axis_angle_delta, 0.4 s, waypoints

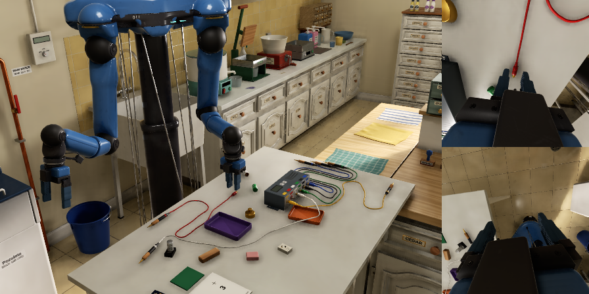R 406 -438 182, 18 -12 -98, -76 -64 -6, 94. L 284 225 47, 0 0 -100, -81 -59 0, 28. Base. Camera 1769 -247 918, -88 25 -41, 29 96 -3

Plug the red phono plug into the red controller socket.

right position: 0.0 0.0 0.0
left position: 0.7 0.1 -2.1
base: 0.0 0.0 0.0
